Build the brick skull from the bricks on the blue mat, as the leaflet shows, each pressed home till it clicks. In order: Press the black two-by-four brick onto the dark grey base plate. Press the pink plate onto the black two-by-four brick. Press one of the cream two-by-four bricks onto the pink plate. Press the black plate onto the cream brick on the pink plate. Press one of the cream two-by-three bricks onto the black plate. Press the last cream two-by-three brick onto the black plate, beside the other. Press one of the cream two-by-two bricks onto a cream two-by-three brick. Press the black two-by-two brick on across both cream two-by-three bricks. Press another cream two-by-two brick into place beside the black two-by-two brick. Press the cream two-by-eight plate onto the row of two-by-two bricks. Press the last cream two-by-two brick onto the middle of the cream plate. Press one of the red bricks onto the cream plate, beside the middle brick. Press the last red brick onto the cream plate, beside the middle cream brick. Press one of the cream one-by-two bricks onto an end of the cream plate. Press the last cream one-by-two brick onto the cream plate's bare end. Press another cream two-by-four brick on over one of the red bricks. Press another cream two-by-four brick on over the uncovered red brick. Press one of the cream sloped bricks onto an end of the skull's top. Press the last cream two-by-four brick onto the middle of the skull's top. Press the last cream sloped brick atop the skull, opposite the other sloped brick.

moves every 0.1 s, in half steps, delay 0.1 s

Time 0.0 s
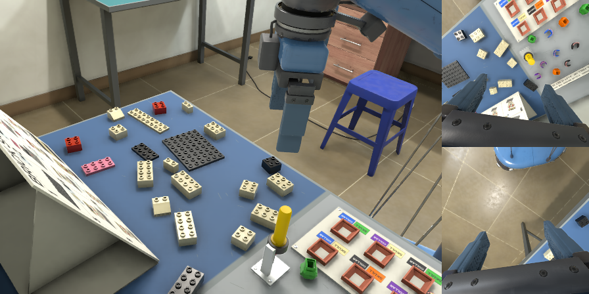C537 R563587474500600500499500400094e641545480 L527568360500600500499500400094e603533368

hold
R500504500 L500504500
R500510500e500512500 L500510500e500512500
R500514500e500518500 L502514501e500518500
R500510500e500514500 L500510500e500512500
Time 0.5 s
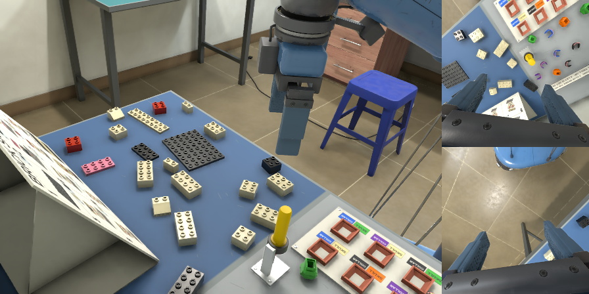C537 R563589474500600500499500400094e641547480 L527570360500600500499500400094e603536368

hold
hold
hold
hold
B503498503
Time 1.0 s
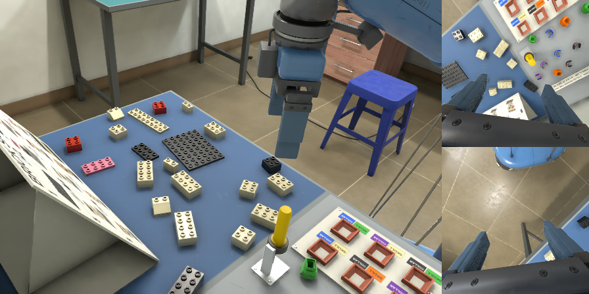C537 R563589474500600500499500400094e641547480 L527571360500600500499500400094e603536368

B506494508
B510490514
B513487518
B517484522
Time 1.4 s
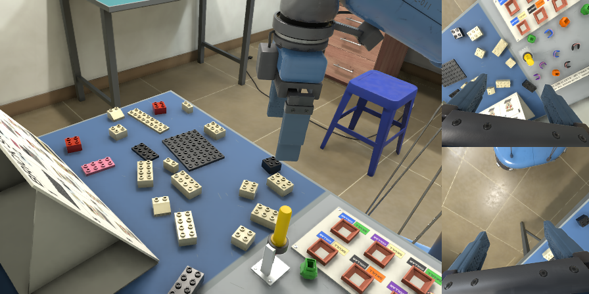C537 R558589473500600500502500400094e635547483 L526571359500600500502500400094e601536370

B520481526
B524479530
B526476534
B529474537
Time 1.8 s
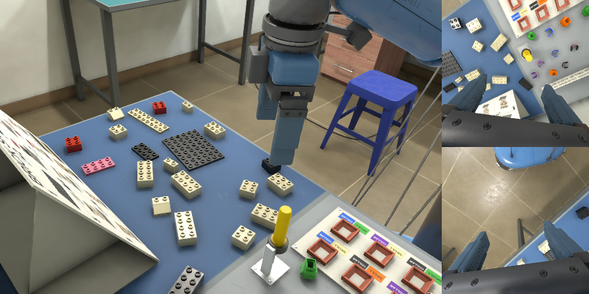C537 R544589473500600500511500401094e620547489 L523571355500600500511500401094e597536373

B531472540
B533471543
B534469545
B536467547
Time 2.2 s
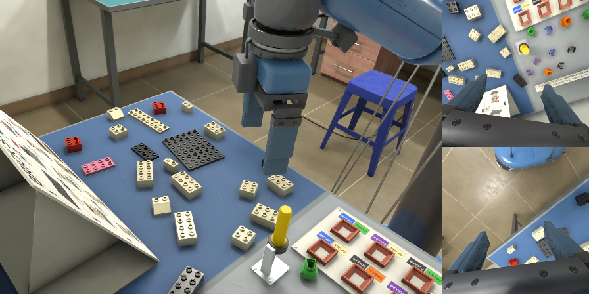C537 R524589469500600500524500403094e598547495 L518571350500600500524500403094e590536377

B538466548
B538466549
B539466550
B538467550
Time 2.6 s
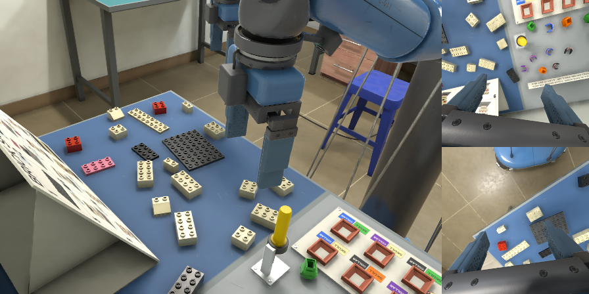C537 R502589462500600500539500408094e571547498 L514571343500600500538500408094e581536381

B538467549
B537467548
R502498499 B536468546
B534469544
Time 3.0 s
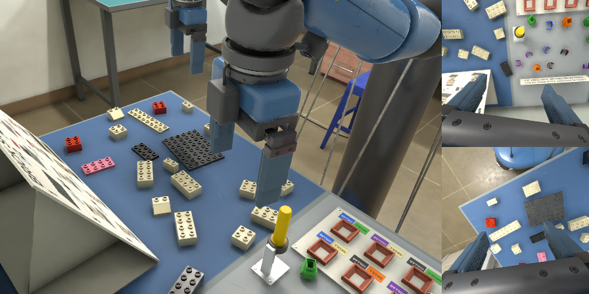C537 R482589451500600500552500414094e545547497 L512571336500600500552500414094e572536382

B532471542
B530472540
B528475537
B526477533
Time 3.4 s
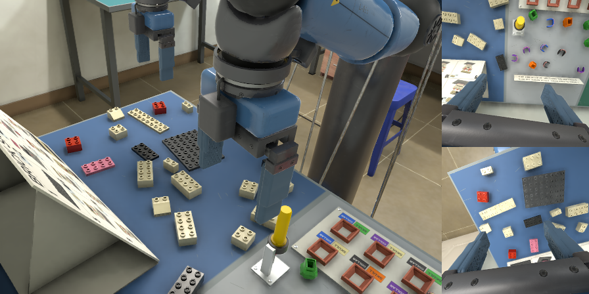C537 R467589440500600500562500421094e524547494 L510571329500600500562500421094e565536383

B523479529
B519482525
B515485521
B512488517
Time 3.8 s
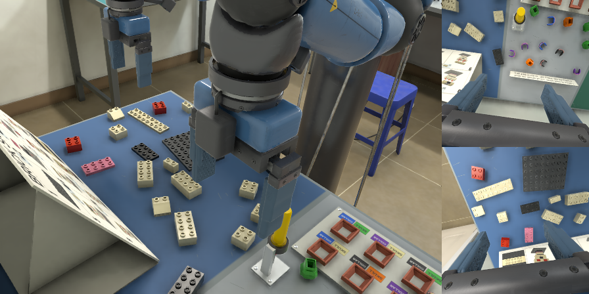C537 R457589432500600500568500427094e510547490 L510571325500600500568500427094e560536383

B509491512
L504498501 B505495507
hold
hold
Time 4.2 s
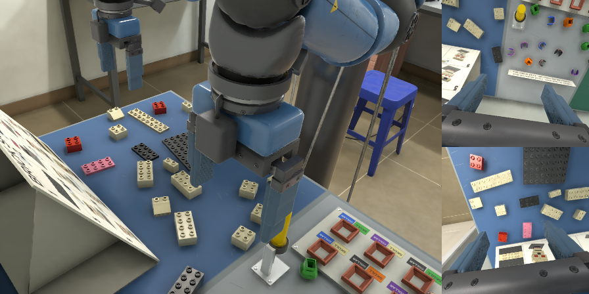C537 R455589430500600500570500428094e506547489 L510571324500600500570500428094e558536383

L502500501500500500460
L496510505500496500460
L491522510500492500460
L485542515500488500500
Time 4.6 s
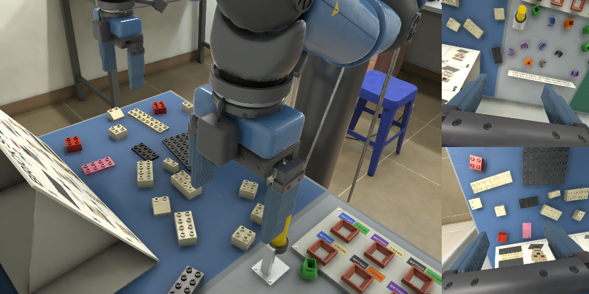C537 R456589430500600500570500428094e506547489 L509573325500600500572500430092e558536384

L480560517500486500460
L477578521500486500500
L477590522500486500500
L476596524499486502500
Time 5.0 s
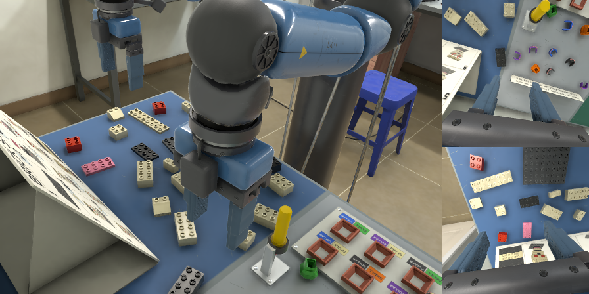C537 R455589430500600500570500428094e506547489 L504590329501600500579500438052e558538387

L476598524499486502500
L476598524500484500500
L477594522500484500500
L480582519499486502500
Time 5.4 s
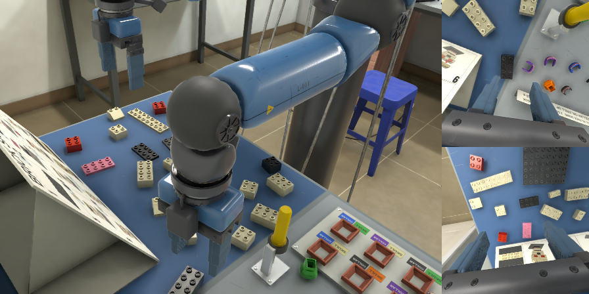C537 R455589430500600500570500428094e506547489 L499612334501600501585500448052e555537388

L483568514499486502500
L489546509498488501500
L496528507498492501500
L499512502500496500500
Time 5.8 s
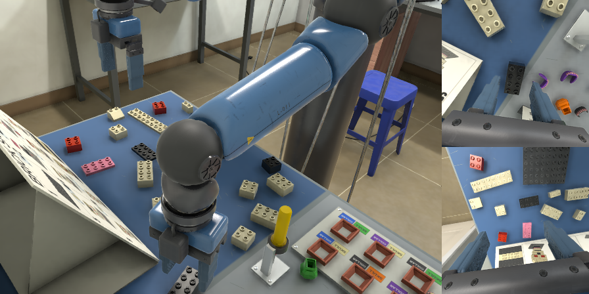C537 R455589430500600500570500428094e506547489 L497623337500600500590500456052e552535387

hold
L500500500
hold
hold
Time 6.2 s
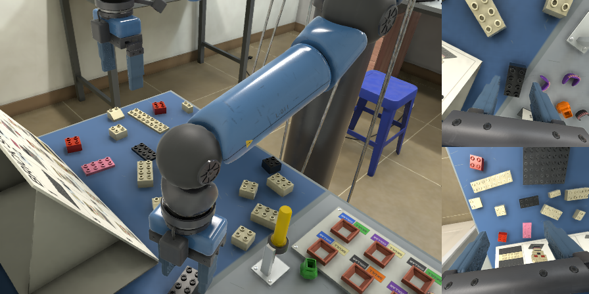C537 R455589430500600500570500428094e506547489 L497624337500600500590500456052e552535386

L498508499
L498516499499504502490
L498522499
L498524499
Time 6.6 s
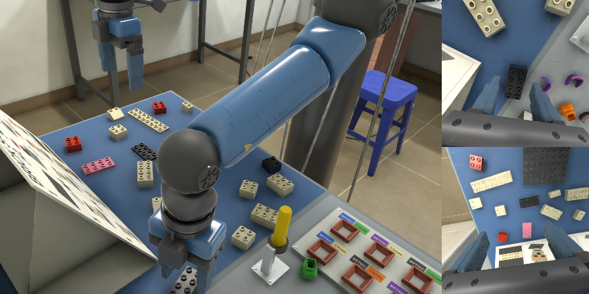C537 R455589430500600500570500428094e506547489 L496627337500600500589500454052e550534385

L498520499
L500514500
hold
hold
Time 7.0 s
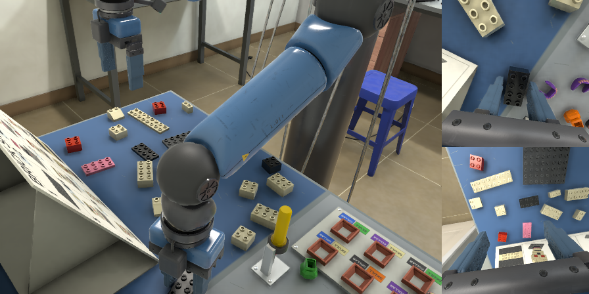C537 R455589430500600500570500428094e506547489 L496630337500600500589500454042e548532383

L502498501500500500460
L501500502500500500460
L500500500500500500469
L500500500
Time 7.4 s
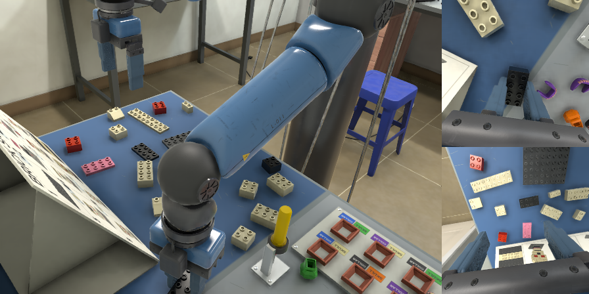C537 R455589430500600500570500428094e506547489 L496630337500600500589500454030e548532383

L500498500
L500486500
L499472504
L501460517
L502458538500498500500
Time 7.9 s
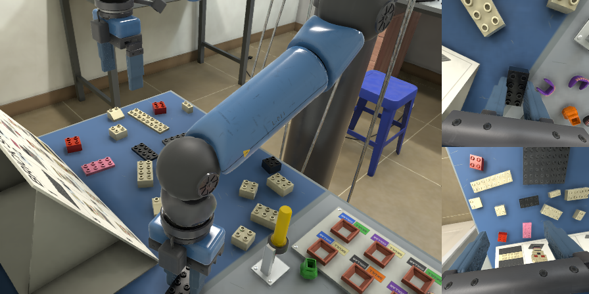C537 R455589430500600500570500428094e506547489 L496626337500600500589500454030e552535387

L500468566500492500500
L497480591501482498500
L498488601501474498500
L497494603502468501500
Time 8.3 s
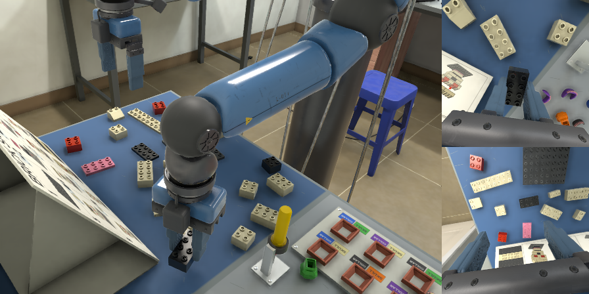C537 R455589430500600500570500428094e506547489 L496619356500600499594500466030e560542400

L498496601502466501500
L498498601500466500500
L498500601500466500500
L500500602502466501500
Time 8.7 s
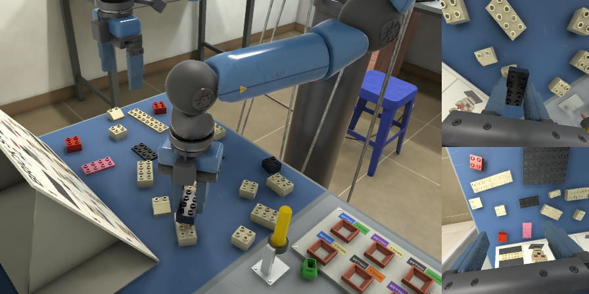C537 R455589430500600500570500428094e506547489 L495619375500600499599500488030e567545409

L498500601502466501500
L498502601502466501500
L498502601502464501500
L496504601500464500500
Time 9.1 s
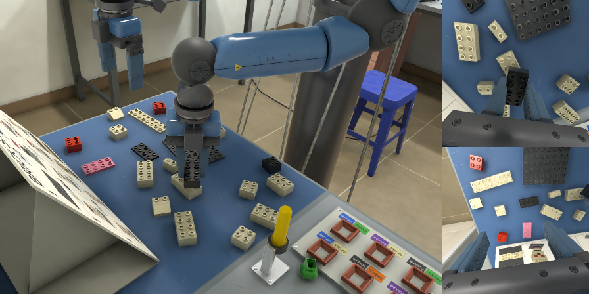C537 R455589430500600500570500428094e506547489 L495619398500600500599500514030e572546415

L496508601500466500500
L497510599502466501500
L498512585502466501500
L499516568502466501500
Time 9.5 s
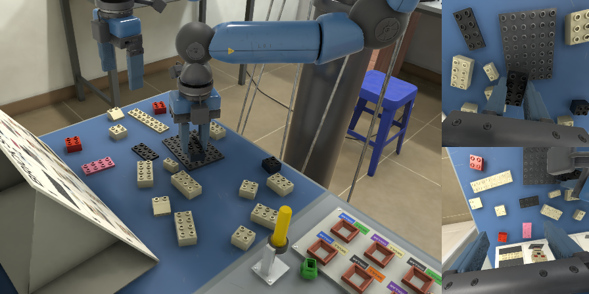C537 R455589430500600500570500428094e506547489 L494621419500600500592500539030e572546418

L498518543502470501500
L498516522502478501500
L499510510500488500500
hold
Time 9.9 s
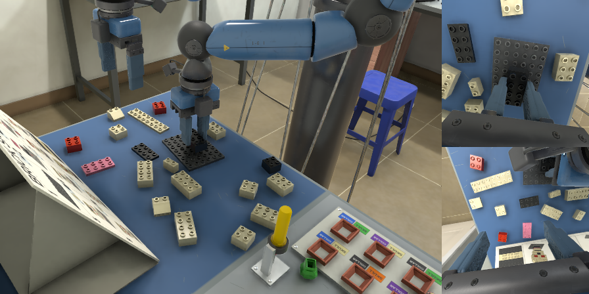C537 R455589430500600500570500428094e506547489 L494625428500600500582500557030e571546419

hold
hold
L499504504500498500500
L496510507
L496512505
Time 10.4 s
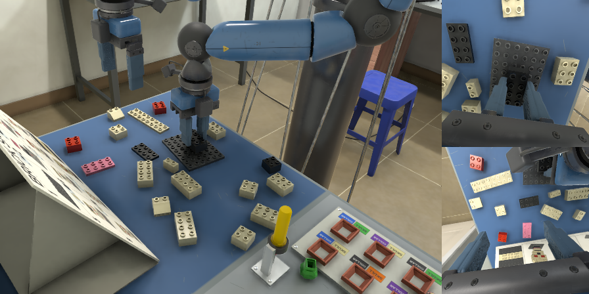C537 R455589430500600500570500428094e506547489 L493625428500600500582500558030e570546420

L499512502
L500510500
L500508500
L501514498
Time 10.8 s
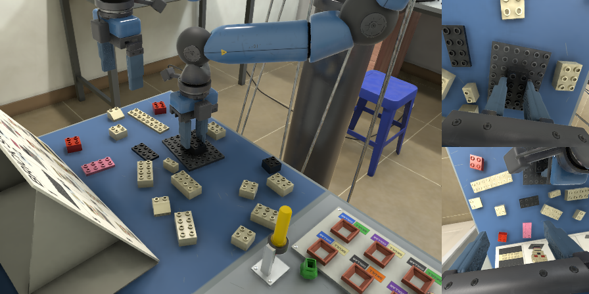C537 R455589430500600500570500428094e506547489 L493627429500600500582500558030e569546420

L501524498
L502528499
L502532499
L502532499
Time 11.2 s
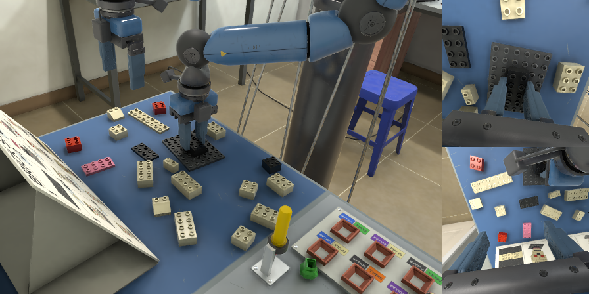C537 R456589430500600500570500428094e506547489 L493629429500600500582500558031e568545420

hold
hold
hold
L502514499500500500510
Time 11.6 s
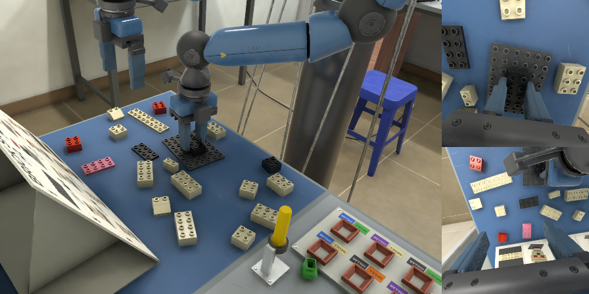C537 R456589430500600500570500428094e506547489 L493629429500600500582500558031e568546420

L502502499500500500512
L502500499
hold
hold
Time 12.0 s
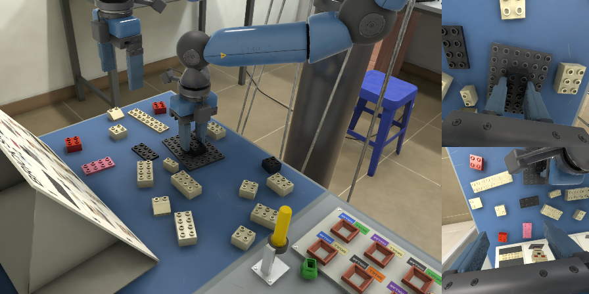C537 R455589430500600500570500428094e506547489 L493629429500600500582500558040e569546420

L500494500
L500474500
L501458498
L501470498
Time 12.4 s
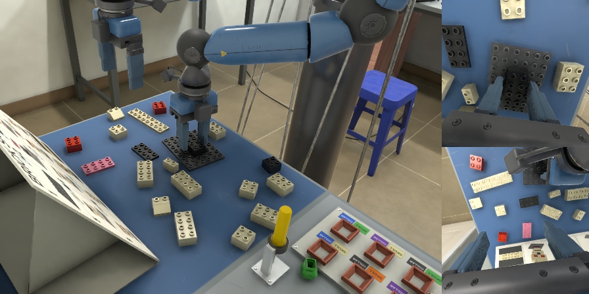C537 R455589430500600500570500428094e506547489 L493626429500600500582500558042e570546419

L500490500
hold
L500500500500500500467
hold
hold
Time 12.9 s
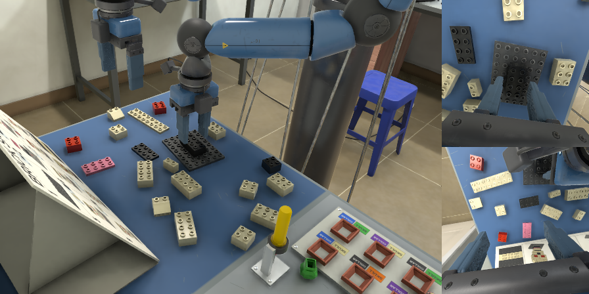C537 R455589430500600500570500428094e506547489 L493623429500600500582500558042e571546419

hold
hold
hold
hold
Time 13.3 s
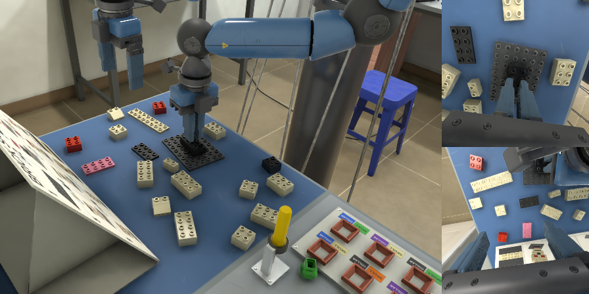C537 R455589430500600500570500428094e506547489 L493623429500600500582500558009e571546419

hold
L500502500
L500514500
L500528500
L500530500
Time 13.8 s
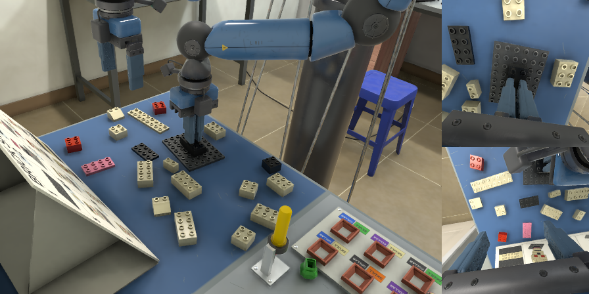C537 R456589430500600500570500428094e506547489 L493625429500600500582500558009e570546420

L500534500
L500536500
hold
L494502498
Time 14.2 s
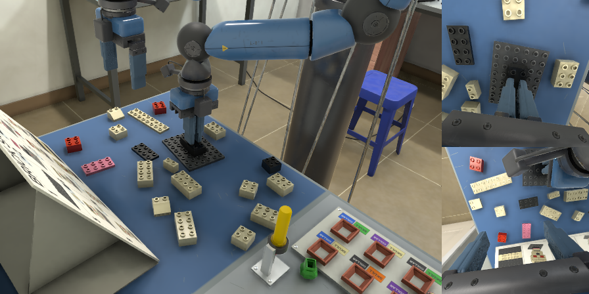C537 R456589430500600500570500428094e506547489 L493625429500600500582500558009e569546420

hold
hold
hold
hold
